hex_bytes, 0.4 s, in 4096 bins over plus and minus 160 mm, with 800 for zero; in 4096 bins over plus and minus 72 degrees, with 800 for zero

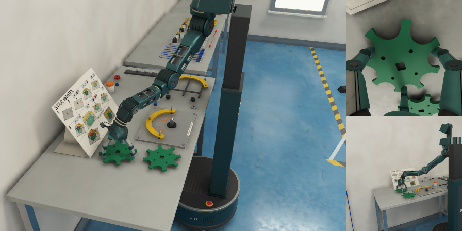R -235 1030 1219, 0 100 0, 86 0 52, 136, tips 0 -77 153, 65 38 153, -66 38 153. Base. Camera 1053, 1 56 83, 100 -2 0

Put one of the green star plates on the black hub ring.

80080080080080080021C8008067FF7EE7EA80083B7DE802800800800
